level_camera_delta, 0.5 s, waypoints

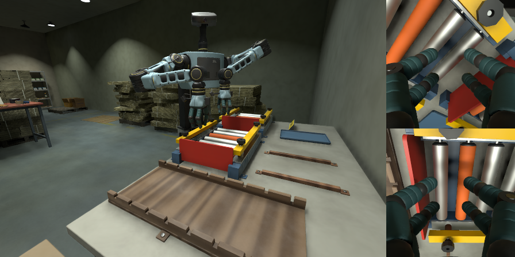R 23 207 777, 0 100 2, 47 -1 88, 31, tips 19 -24 131, 19 24 131, -19 23 131, -19 -23 131. L 183 207 1047, -1 100 0, -19 0 98, 31, tips 19 24 131, 19 -23 131, -19 -24 131, -19 24 131. Base. Camera 379, -1 28 96, 100 3 0

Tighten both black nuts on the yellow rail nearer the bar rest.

R660510408498423500499i500500500m500500500r500500500 L660511407500423499501t500500500i500500500m500500500r500501500 B500500500
